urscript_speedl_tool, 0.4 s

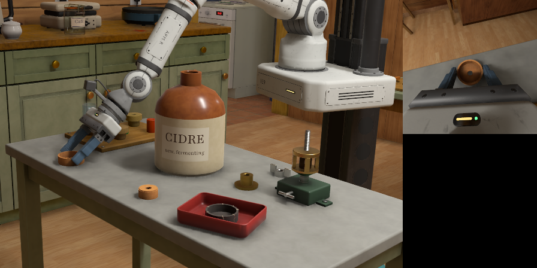R -293 435 1343, -64 66 -39, -53 -1 85, 63. Camera 455, 1 27 96, 100 -3 0

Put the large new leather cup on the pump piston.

speedl(in_tool([0.005, 0.000, -0.005, 0.00, 0.00, 0.00]), a=5)
rq_move(134)
